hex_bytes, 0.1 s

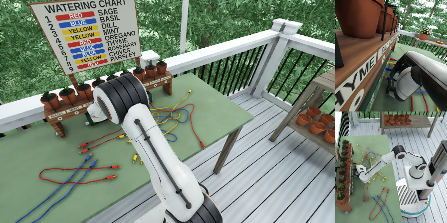R -225 699 726, -4 89 46, 86 -21 47, 0, tips 23 52 156, 26 79 158, 9 64 89, -15 61 79, -32 60 72. Base. Head -33 44. Camera 721, 0 69 72, 100 0 0

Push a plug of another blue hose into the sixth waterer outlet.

80F7F97F9800800800FFF800800800800800800800800800800800800800800800800800800800800
